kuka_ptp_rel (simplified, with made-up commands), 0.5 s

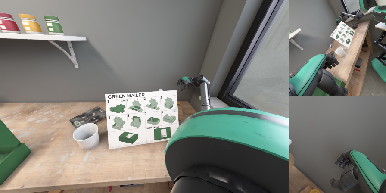R joints 13 52 59 63 51 -58 -36, 358 -839 194, 40 -25 -88, 75 -46 48, 44, tips 15 17 124, 21 75 126, 4 76 126, -12 76 121, -27 78 109. L joints 84 56 -49 72 119 -104 -55, 478 298 332, -7 -14 -99, -10 99 -14, 76, tips 15 -1 125, 21 -92 126, 4 -92 125, -13 -93 122, -28 -94 108. Torso joints 323. Base. Head -48 28. Camera 85 -68 524, 57 -65 -50, -74 -67 4

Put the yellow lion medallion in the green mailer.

R: PTP_REL {A1 4.74, A2 -5.81, A3 -0.70, A4 -14.68, A5 6.40, A6 18.35, A7 -17.15}
R: GRIP(42.5)
R: SET_thumb({thumb_x -0.6, thumb_y 3.4, thumb_z -0.4})
R: SET_index({index_x 0.0, index_y -0.8, index_z -0.8})
R: SET_middle({middle_x 0.0, middle_y -1.4, middle_z -0.2})
L: GRIP(76.1)
